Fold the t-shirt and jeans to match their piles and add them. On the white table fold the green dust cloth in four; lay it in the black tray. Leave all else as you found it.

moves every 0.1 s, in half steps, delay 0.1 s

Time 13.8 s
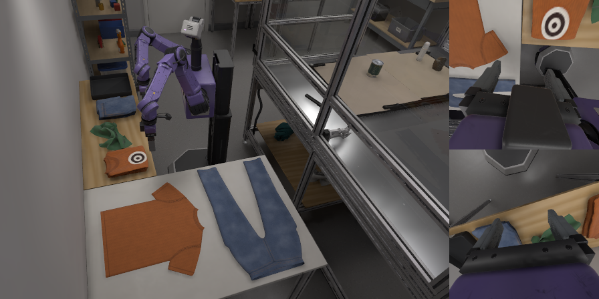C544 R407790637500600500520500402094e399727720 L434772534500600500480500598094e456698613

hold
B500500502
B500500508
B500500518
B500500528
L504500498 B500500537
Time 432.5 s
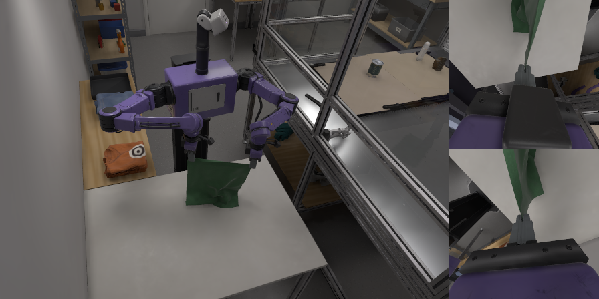C544 R484770509500600500490500400002e401720511 L555769501499600500510500600002e599730573

R502536548 L506536546
R502536546 L507536545
R503538544 L507536545
R503538544 L507536545
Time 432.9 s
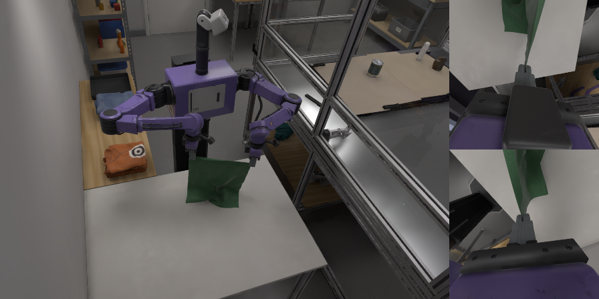C544 R485776516500600500490500400002e401722510 L555775509499600500510500600002e604733578

R503538547 L507536545
R502536546 L507538545
R503536544 L506536544e521526532
R503536544 L507536542
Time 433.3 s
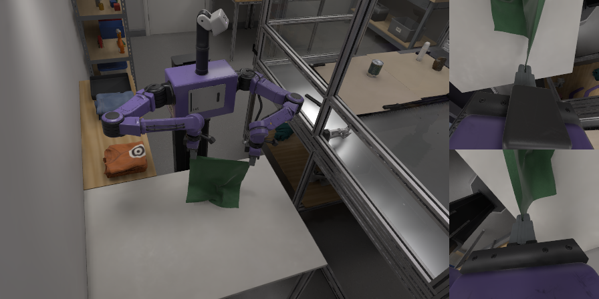C544 R486782524500600500490500400002e403725509 L556781516499600500510500600002e608736583

R503538544 L507536542
R501538543 L507536542
R501536543 L507536542
R501536543 L507536542
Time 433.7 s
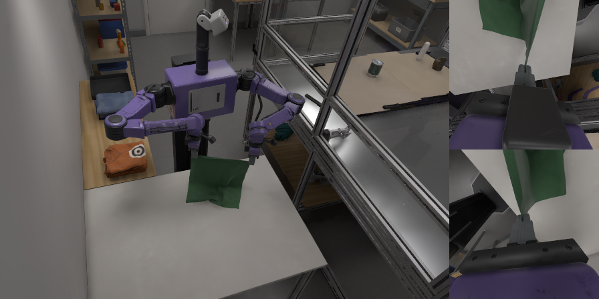C544 R487789531500600500490500400002e406727507 L557787523499600500510500600002e611740589

R502536541 L506536539
R503536540 L508536540
R506536536 L506534536
R503526527 L504522528
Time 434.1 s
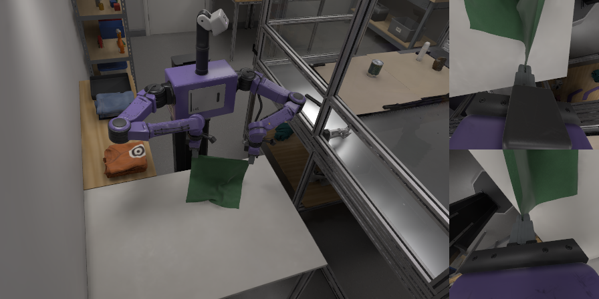C544 R487794537500600500490500400002e411730505 L558793530499600500510500600002e613742594

Le503512512
hold
hold
hold
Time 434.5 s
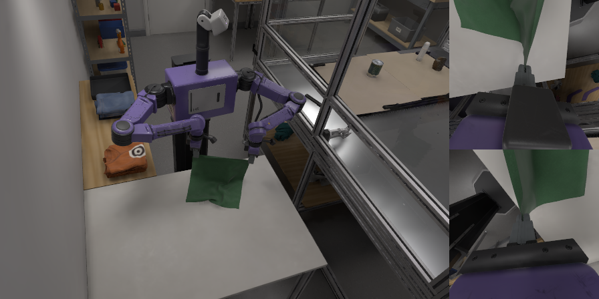C544 R488797540500600500490500400002e412731505 L558795533499600500510500600002e613744596

hold
R497486490499500502500 L500486490498500499500
R494472481497500500500 L500470480
R493460473496500502500 L498456469496500499500
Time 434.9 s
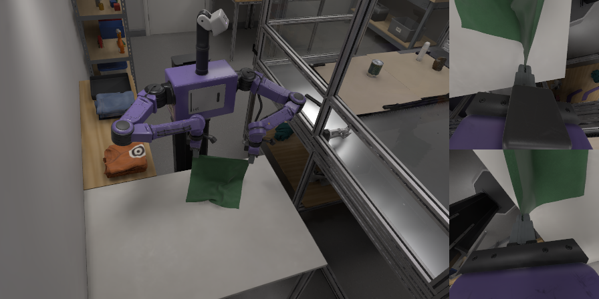C544 R488795538500600499491499400002e411730505 L558793531500600500510500600002e613743595

R491456469496500502500 L499452464496500499500
R493454465496500502500 L498450462494500501500
R494452461496500502500 L499448460494500501500
R493452458496500502500 L498448459494500501500e489478475
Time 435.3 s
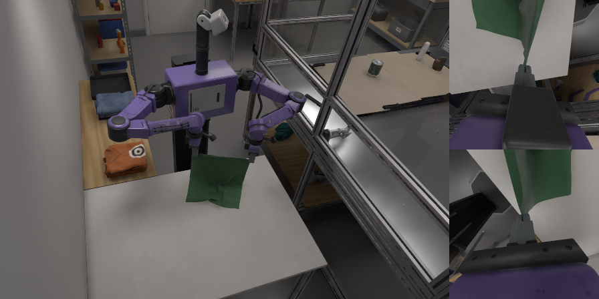C544 R487789534500600497491497400002e409727506 L557787526499600497510503599002e612740592

R494450456494500501500 L497446456494500498500e483482468
R493450455494502501500 L497444453493500500500
R492448453492502501500 L496442450491500499500
R492446450490500503500 L498438449490500500500
